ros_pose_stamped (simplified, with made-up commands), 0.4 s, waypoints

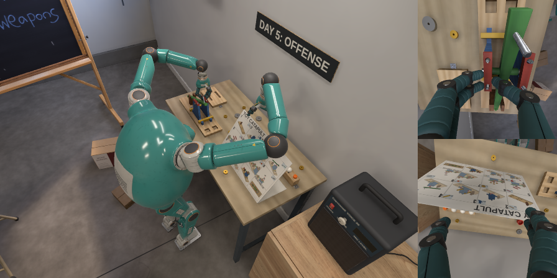R 453 -239 338, 0 0 -100, 0 100 0, 126, tips 0 -75 146, 12 74 147, -12 74 147. L 484 257 166, 5 0 -100, -97 25 -5, 12, tips 0 16 145, 12 -14 146, -12 -12 146. Base. Camera -309 -760 1204, 42 51 -75, 77 -64 -1
right_pose: {position: {x: 0.4532, y: -0.2390, z: 0.3385}, orientation: {x: 0.000, y: -1.000, z: -0.002, w: 0.002}}
right_gripper: {position: 0.1261}
right_thumb: {thumb_x: 0.0000, thumb_y: -0.0749, thumb_z: 0.1456}
right_index: {index_x: 0.0115, index_y: 0.0737, index_z: 0.1467}
right_middle: {middle_x: -0.0115, middle_y: 0.0737, middle_z: 0.1467}
left_pose: {position: {x: 0.4845, y: 0.2568, z: 0.1664}, orientation: {x: -0.612, y: 0.791, z: -0.014, w: 0.019}}
left_gripper: {position: 0.0119}
left_thumb: {thumb_x: 0.0000, thumb_y: 0.0158, thumb_z: 0.1452}
left_index: {index_x: 0.0115, index_y: -0.0139, index_z: 0.1463}
left_middle: {middle_x: -0.0115, middle_y: -0.0124, middle_z: 0.1465}
base: {forward: 0.0000, left: 0.0000, turn_left: 0.000}

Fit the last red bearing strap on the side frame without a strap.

right_pose: {position: {x: 0.4532, y: -0.2391, z: 0.3387}, orientation: {x: 0.000, y: -1.000, z: -0.002, w: 0.002}}
right_index: {index_x: 0.0115, index_y: 0.0736, index_z: 0.1468}
right_middle: {middle_x: -0.0115, middle_y: 0.0736, middle_z: 0.1468}
left_pose: {position: {x: 0.4938, y: 0.2521, z: 0.1887}, orientation: {x: -0.652, y: 0.758, z: -0.013, w: 0.019}}
left_gripper: {position: 0.0195}
left_thumb: {thumb_x: 0.0000, thumb_y: 0.0188, thumb_z: 0.1452}
left_index: {index_x: 0.0115, index_y: -0.0179, index_z: 0.1463}
left_middle: {middle_x: -0.0115, middle_y: -0.0183, middle_z: 0.1463}
base: {forward: -0.0001, left: 0.0001, turn_left: 0.000}
